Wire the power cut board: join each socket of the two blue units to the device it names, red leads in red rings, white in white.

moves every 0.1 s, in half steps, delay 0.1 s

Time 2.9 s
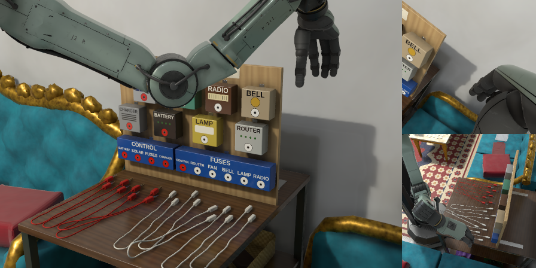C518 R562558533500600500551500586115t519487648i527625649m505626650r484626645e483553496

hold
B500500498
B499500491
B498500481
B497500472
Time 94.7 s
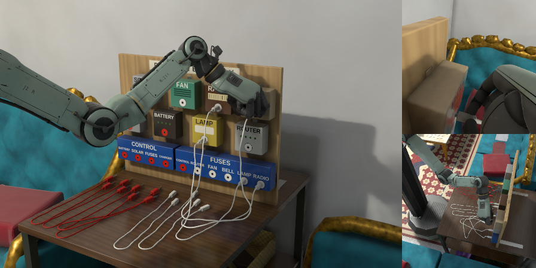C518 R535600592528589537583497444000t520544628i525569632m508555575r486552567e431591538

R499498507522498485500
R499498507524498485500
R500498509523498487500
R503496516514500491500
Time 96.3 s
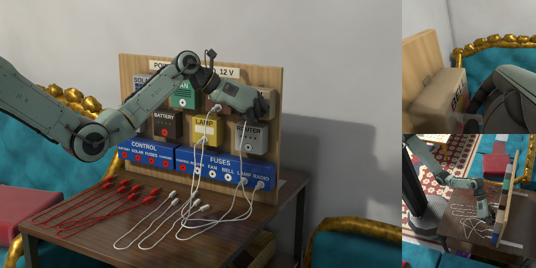C518 R537600595540576551581498441000t518545627i525569632m508554576r487551567e426597534

R499496503t505498501i500502498m500497510r500499509
R491478491t504496501i499504499m500500508r500500508
R480460472t504495501m500500507r500499507
R461462445498498501500t501497501m500500505
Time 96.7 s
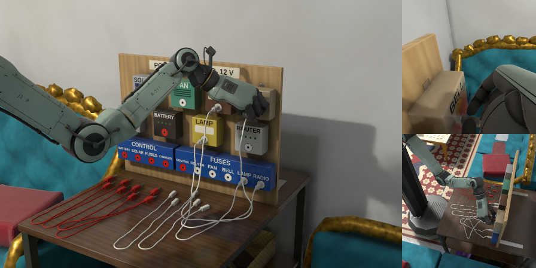C518 R535596593539577551580498441002t522541628i524572631m508553586r487550578e426598534

R447474428495496504500m500500503
R433492427488494508500t499500500
R424512441483490510500
R416524453483488510500
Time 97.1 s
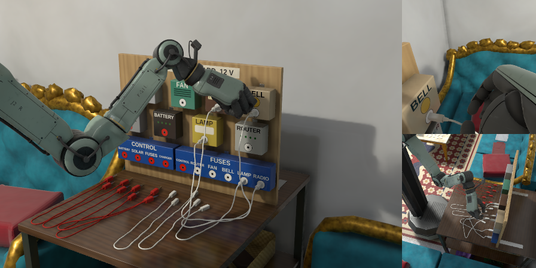C518 R520594577534582546583497445004t522540629i524573631m508553589r487548580e420606527

R411528466485490509500
R411536489490494507500
R410542511
R410546524
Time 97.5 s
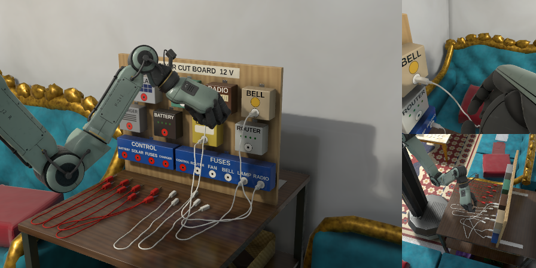C518 R501601574529586542586496449004t522540629i524573631m508553589r487548580e408614523

R411548531
R413550532498500501500
R418550532
R429560533497500504500
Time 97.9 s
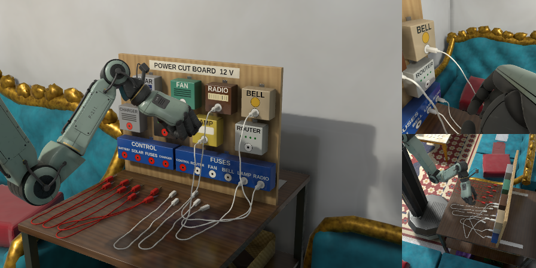C518 R482612581529586541586496449004t522540629i524573631m508553589r487548580e394620519

R442572531
R459586530494500505500
R476594529492498506500
R489594527492498506500
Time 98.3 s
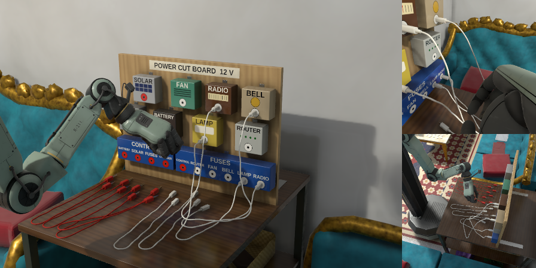C518 R472630588526589537586496449004t522540629i524573631m508553589r487548580e386623516

R494596525492500506500
R496596524492500506500
R495590522492500506500
R497554512
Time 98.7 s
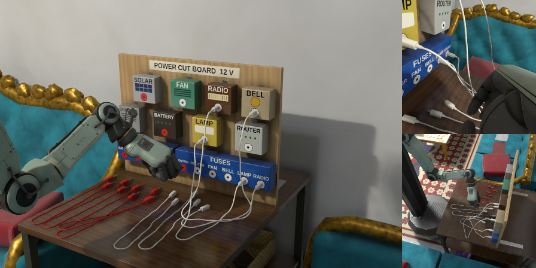C518 R471651593522592531586497449004t522540629i524573631m508553589r487548580e385623517

R500516504498500501500
hold
hold
hold
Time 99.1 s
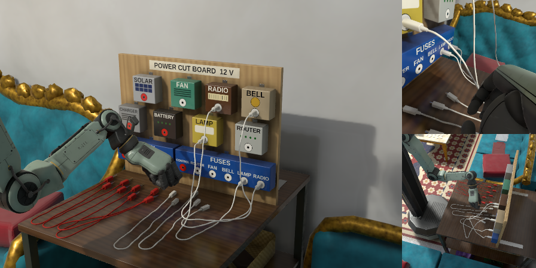C518 R471653593522593530586496449004t522540629i524573631m508553589r487548580e385623517

hold
R518536511
R541572521
R563570508
R576550487
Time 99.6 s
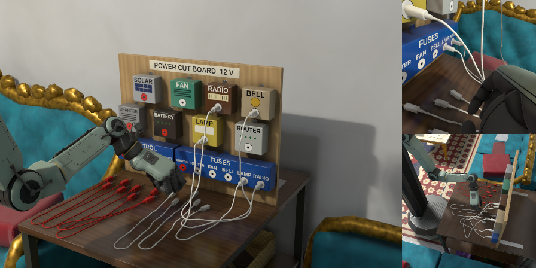C518 R477663596522593530586496449004t522540629i524573631m508553589r487548580e389621520

R578526468503502501500
R568508457503508501500
R542498467504520505500
R514498482508530507500
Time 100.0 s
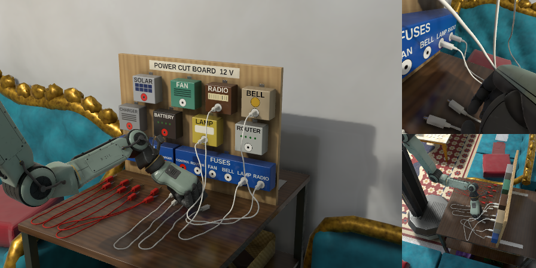C518 R492669589522593530584498445004t522540629i524573631m508553589r487548580e396619521

R501498488508534507500
R498498490506532508500
R499498494505520506500
R499500498
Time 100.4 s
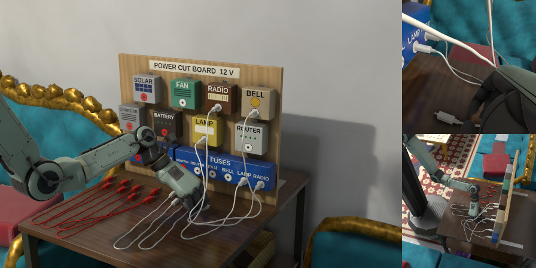C518 R493668587523592531568507427004t522540629i524573631m508553589r487548580e399617524

R499500498498502501500
hold
hold
hold
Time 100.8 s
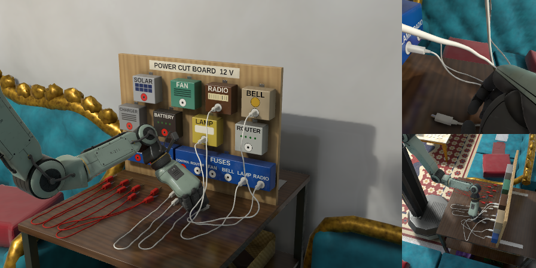C518 R493668587523593530567507426004t522540629i524573631m508553589r487548580e399617525

hold
hold
hold
R512502512497484495500
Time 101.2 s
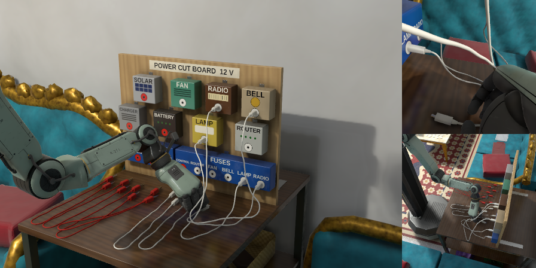C518 R493668587523593530567507426004t522540629i524573631m508553589r487548580e399617525

R524504522493470490500
R526508523490466489500
R524510522493468490500
R517520517497480493500
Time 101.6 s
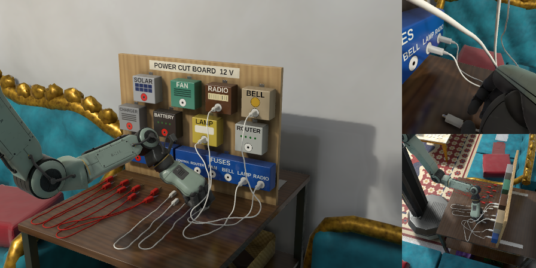C518 R497670591523593530581499442004t522540629i524573631m508553589r487548580e399617524

R509532509
R504530503
R501520502500500500500
R500508500
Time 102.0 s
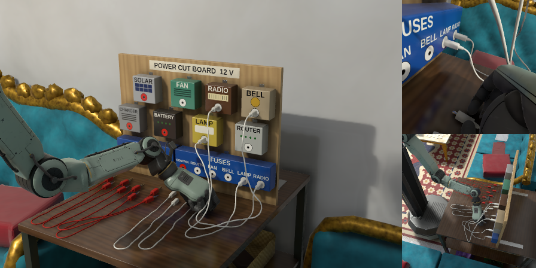C518 R499675593523593530584496447004t522540629i524573631m508553589r487548580e400616525

hold
hold
R500502500
hold
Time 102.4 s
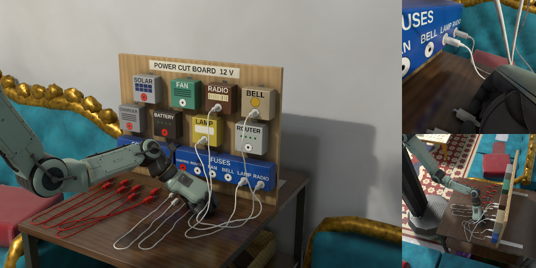C518 R499676593523593530584496447004t522540629i524573631m508553589r487548580e400616525

Rt500502500i500498500
Rt500505500i501495500
Ri501495500
Rt500499500i500499499
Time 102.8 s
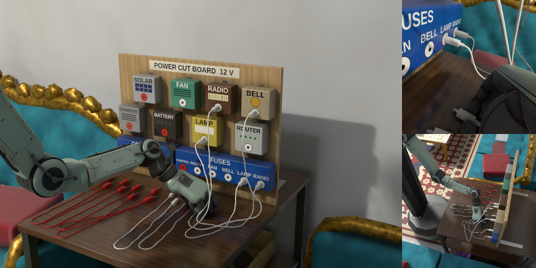C518 R499676593523593530584497447000t522542629i524571631m508553589r487548580e400616525

Rt501508496i501491495m500500498r500500498
Rt502516491i503484490m500500496r500500496
Rt503522488i504480487
Ri504481488m500500496r500500496
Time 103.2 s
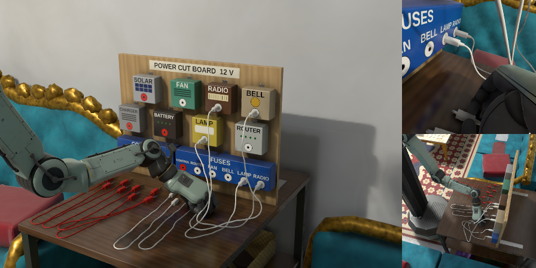C518 R499676593523593530584497446000t522543628i524569630m508553586r487548577e400616525

Rt502516492i503484491m500500496r500500497
Rt502512495i502488494m500500496r500500497
Rt501509496i501491495m500500496r500501497
Ri500490495m500500496r500501497
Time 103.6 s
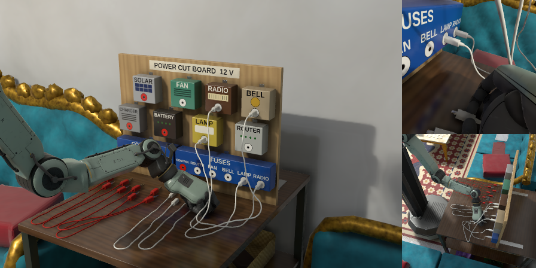C518 R499676593523593530584497446000t522544628i526569631m508553582r487548573e400616525

Rr500501497
Rm500500497r500501497
R500498500
R499488498i502490495m500501498r500501498
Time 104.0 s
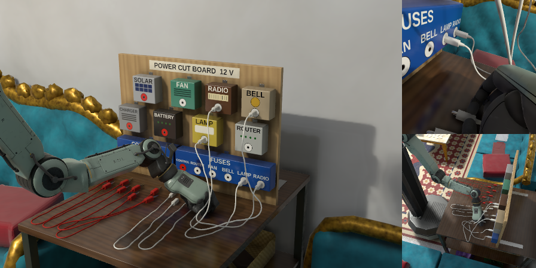C518 R499676593523593530584497446000t522544628i524569631m508553577r487550569e400616525

R497474495
R491456486r500502499
R483446473
R470460450t502510495i502489494
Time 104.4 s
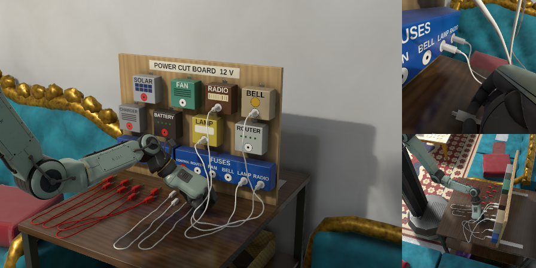C518 R498669590523593530584497446000t521544628i524569631m508554576r487552568e397618522

R458482429t503513494i503487493
R454494420502502499500t503515493i503485492
R460492419t503517491i503483490
R488472431t503519489i502481488
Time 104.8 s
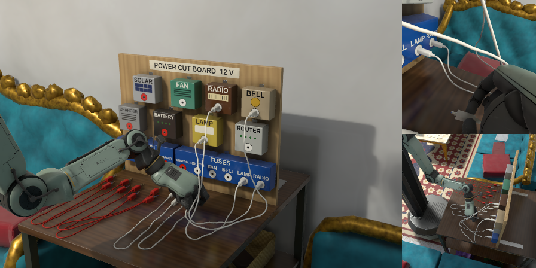C518 R489664575524592531584497446000t522544628i527569631m508554576r487552568e386625508

R519450451502500499500t504521488i503479486
R544450495t504521488
R556464536500502500500t503518490i504482489m500500499r500500499
R556480564500502500500t503515492i503485491
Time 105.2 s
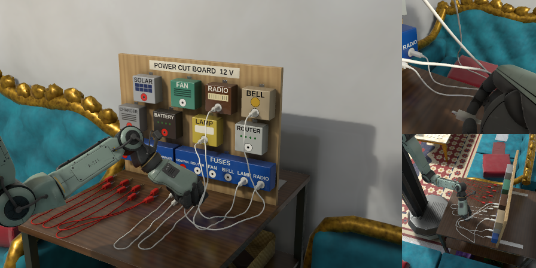C518 R494655569524592532584497446000t521544628i524569631m508554576r487552568e391623510

R551494576t502511495i502488494
R545500578t503513494i503486493
R543504577502500499500t503515492i503484491
R536514563t503517491i503482489
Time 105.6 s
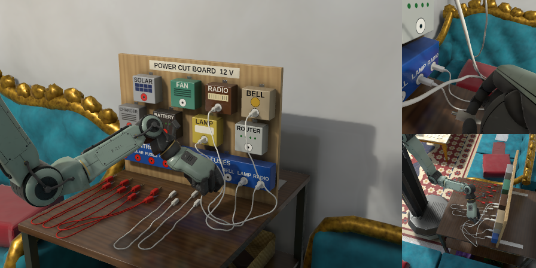C518 R505654585524592532584497445000t522544628i526569631m508554575r487552567e403616523

R526522545t503520489i503481487
R513516523t504522488i505479486
R503506507r500500501
Rt504520489i504480487
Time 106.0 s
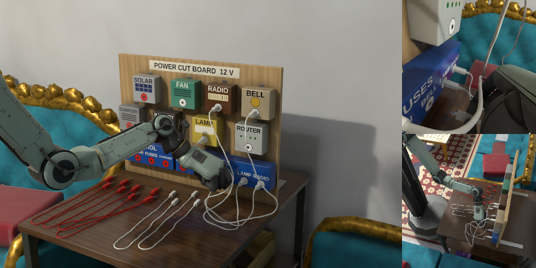C518 R510657594524592532584497445000t521544628i524569631m508554575r487552567e407612528

Rt503516491i503483490r500500499
R499500498t503512494i503487493m500501499
Rt502510495i501489494
hold
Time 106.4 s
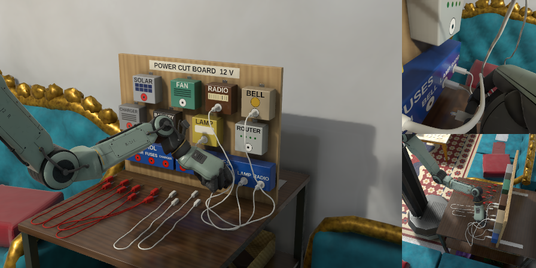C518 R510657594524591532584497445000t522544629i527568632m508555575r487552566e407612528

R501500502m500500501r500500501
R508500512
R516500526
R521500530499500498500
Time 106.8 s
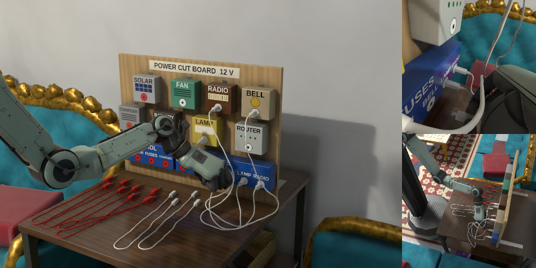C518 R511657595524591532584497445000t521544628i525569632m508555575r487552567e409610530

R520498528t502511495m500499500
R512498521
R506498513
R504498509
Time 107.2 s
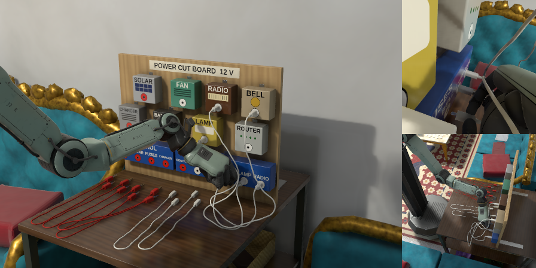C518 R515657601525591532584496445000t521544629i525569632m508554575r487552567e412606535

R506500508
R506500508
R504498509
R504496509t503514494i502486492
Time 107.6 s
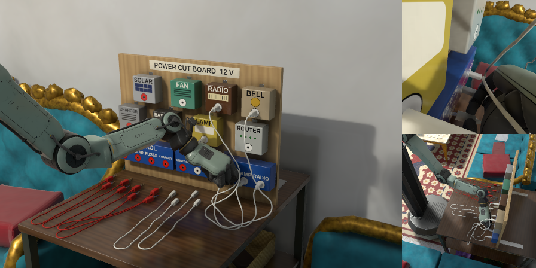C518 R516657602525591532584496445000t521544628i525569632m508554575r487552567e413605536

Rt504516492i503484490
Rt504518491i503482489
Rt505520489i504480487
Rt505522488i505478486
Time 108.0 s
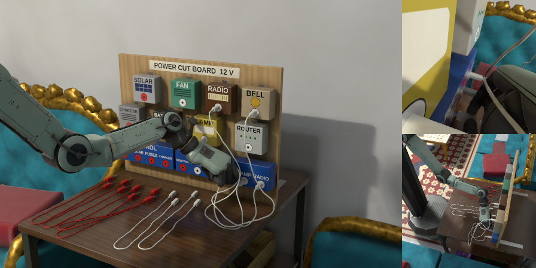C518 R516657602525591532584496445000t520544628i524569632m508554575r487552567e414605536

hold
hold
hold
hold
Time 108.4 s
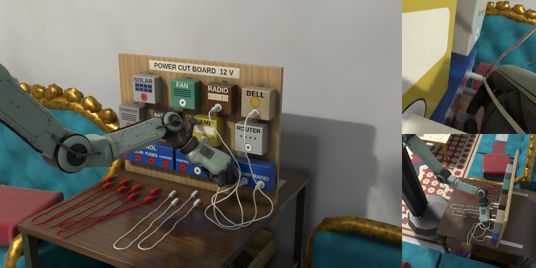C518 R516657602525591532584496445000t520544628i524569632m508554575r487552567e414605536

R501498506514500491500t505523486i505477484
R499498507528500485500t506524485i506476483
R496496506531498481500
R496494506529498482500
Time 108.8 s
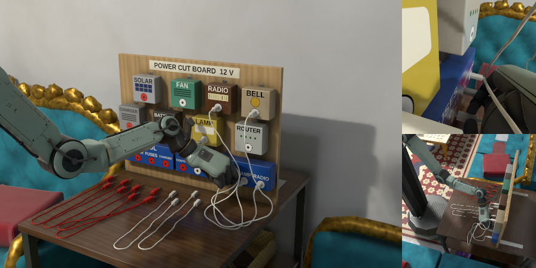C518 R516657603531584543583498445000t520545628i524569632m508554575r487552567e409610530

R499494507521500488500
R500494509508500494500
R505494515501502497500
R509494524501504497500
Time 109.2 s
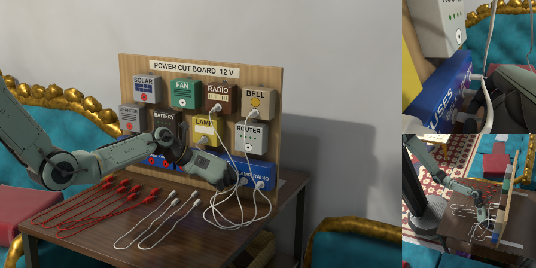C518 R516657604537577552583498444000t520545628i524569632m508554575r487552567e407612528

R513494532502506499500
R515498533502506499500
R511498524
hold
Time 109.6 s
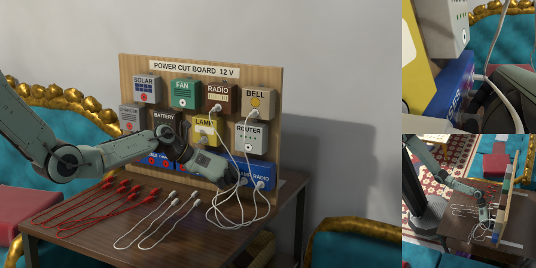C518 R517656606540576550580498440000t519545627i524569632m508554575r487552567e409609532

R509498520500498500500
hold
Rt507523487
R503498512t506517491i504481488m500499504r500498503
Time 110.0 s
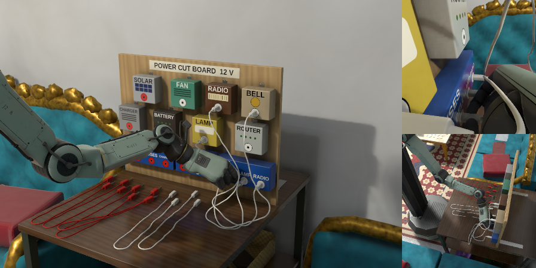C518 R517656606540577550580498440000t519545627i524569632m508554575r487552567e409609532

R499500503502500499500t504505498i501493495m500498508r500498506
R498500501t503496501i500502499m500499508r500497510
R498496501t503495501i500503499m500500507r500500509
R490478489i500503499m500500503r500499509
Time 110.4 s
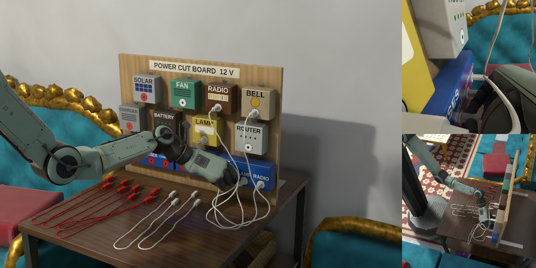C518 R517656606541576551580498440000t521543628i524571631m508552583r487549575e408610531

R480460467m500500503r500499507
R468460444498500501500m500500503r500499502
R457470427498498501500i500499500m500500504r500500499
R450484417495496503500
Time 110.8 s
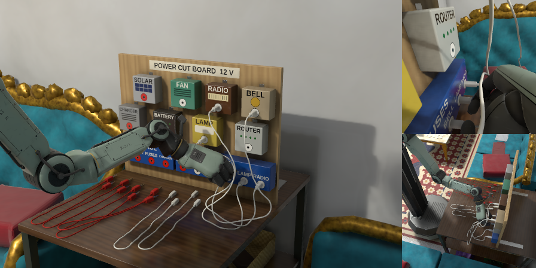C518 R512649597540576551580498440004t522540629i524573630m508552587r487548582e400617522

R451494413494494505500t500501500r500500499
R451500413494492505500r500500499
R447504414491492504500
R437514430491492504500i500500501
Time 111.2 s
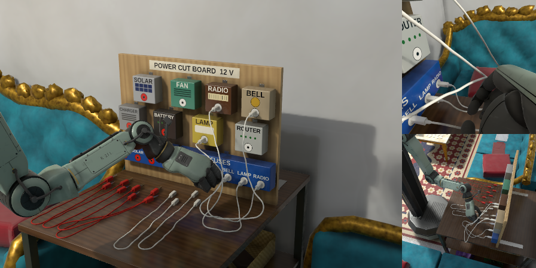C518 R500648578535580549583497444003t523540629i524572630m508552589r487549580e388624507

R427528452491492504500
R428542492489492505500
R438550533490492507500
R471544566492492506500
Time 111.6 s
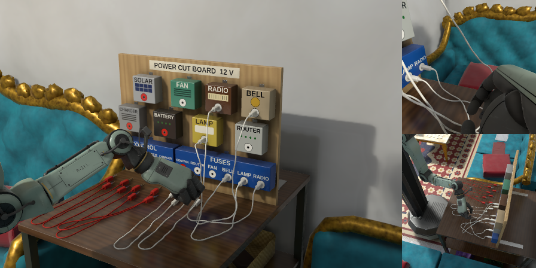C518 R485654572530584545586496450002t523541629i524572631m508552589r487549580e379627500

R508528584491492504500
R532512589490492507500
R543502584492492506500
R531498552
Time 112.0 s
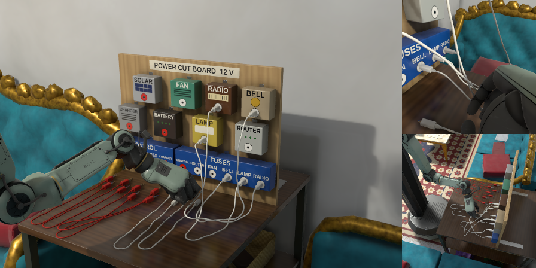C518 R487660590524588540589497455002t523541629i524572631m508552589r487549580e390622515

R510498517
hold
hold
hold
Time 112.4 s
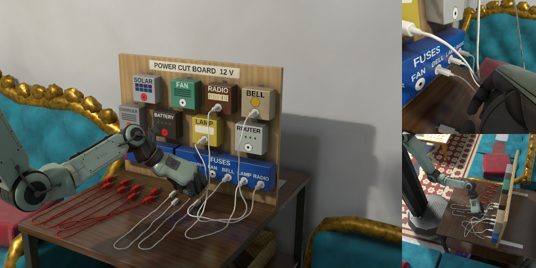C518 R490660594523589540590497456002t523541629i524572631m508552589r487549580e391621517

R513506523500494500500
R524514542498490501500
R521522535
R509532515500498500500
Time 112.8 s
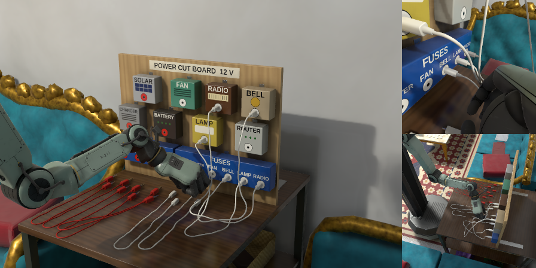C518 R493662600521589540592497460002t523541629i524572631m508552589r487549580e395619521

R502536504
R501536502i500500499
R501538502
R501538502
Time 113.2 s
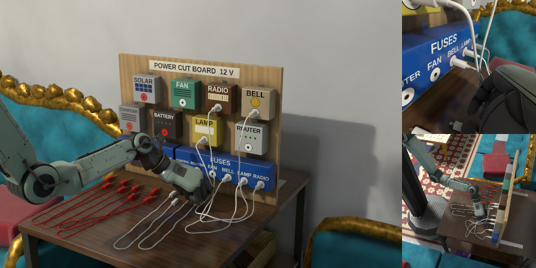C518 R493670601521589540592497461002t523541629i524572631m508552589r487549580e396619522

R500530500
R500518500
R499508498
hold
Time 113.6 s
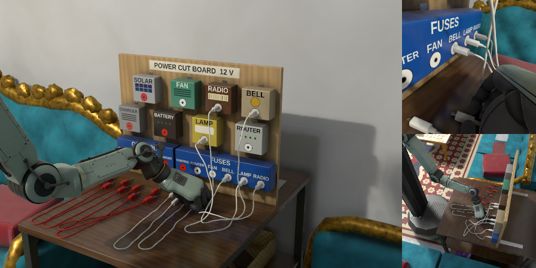C518 R494676601521589540592497461002t523541629i524572630m508552589r487549580e396618522

R500502500
hold
Ri499501501
Rt500501500i500499500
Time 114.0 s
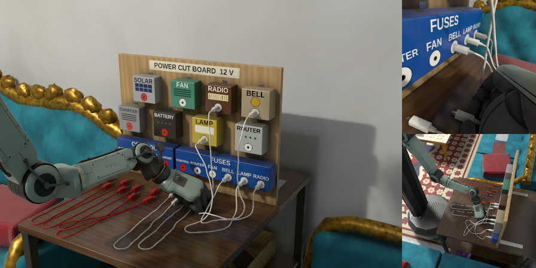C518 R494676601521589540592497461002t523541628i524572630m508552589r487549580e396618522

Rt500504500i501495500
Ri501495500
Rt499500500i500498500
Rt501508496i501493496m500500498r500500498
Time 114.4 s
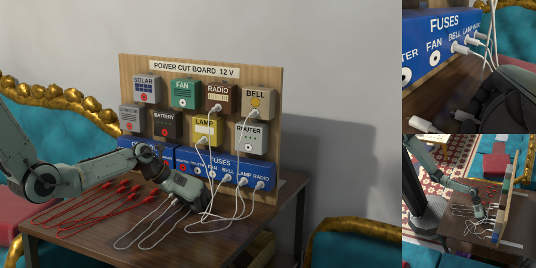C518 R494676601521589540592497461000t523542629i525570631m508552589r487549580e396618522

Rt502516492i503485491m500500496r500500496
Rt503522488i504480488
Rt502519490i503482489m500500496r500500496
Rt502515492i501485491m500500496r500500497
